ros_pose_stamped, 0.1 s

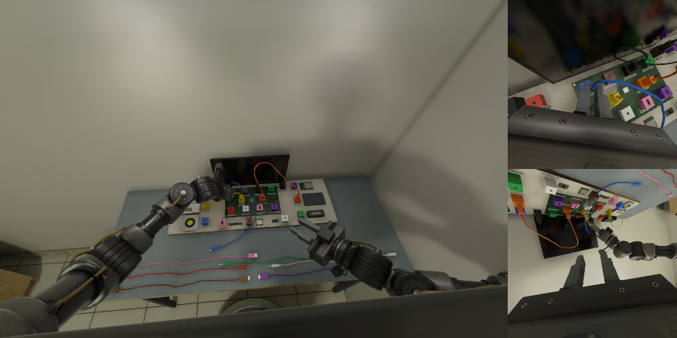R 364 -163 222, 70 61 -37, -66 75 -1, 29. L 612 53 78, 50 -36 -79, -58 -82 0, 10. Base. Head -5 52. Camera 125 -7 826, 61 -5 -79, -9 -100 0
right_pose: {position: {x: 0.3641, y: -0.1633, z: 0.2219}, orientation: {x: -0.295, y: 0.774, z: 0.196, w: 0.524}}
right_gripper: {position: 0.0287}
left_pose: {position: {x: 0.6120, y: 0.0535, z: 0.0784}, orientation: {x: 0.901, y: -0.287, z: 0.310, w: 0.099}}
left_gripper: {position: 0.0095}
base: {forward: 0.0000, left: 0.0000, turn_left: 0.000}
head: {pan: -0.086, tilt: 0.906}

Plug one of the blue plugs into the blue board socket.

right_pose: {position: {x: 0.3637, y: -0.1631, z: 0.2217}, orientation: {x: -0.295, y: 0.774, z: 0.196, w: 0.524}}
left_pose: {position: {x: 0.6121, y: 0.0534, z: 0.0683}, orientation: {x: 0.901, y: -0.288, z: 0.311, w: 0.099}}
left_gripper: {position: 0.0000}
